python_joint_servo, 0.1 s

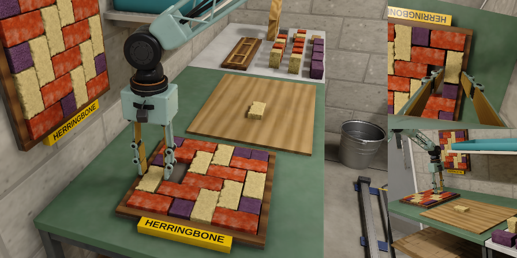R joints -11 51 75 0 54 98, 954 184 51, 0 0 -100, 100 5 0, 60. Torso joints 29. Base. Camera 621 846 622, 27 -81 -52, -95 -32 1
arm.servo_j([-0.196, 0.895, 1.302, 0.003, 0.946, 1.716])
arm.gripper.move(0.060)
torso.move(0.029)
base.move(0.000, 0.000, 0.000)

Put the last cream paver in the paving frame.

arm.servo_j([-0.195, 0.888, 1.301, 0.003, 0.953, 1.716])
arm.gripper.move(0.066)
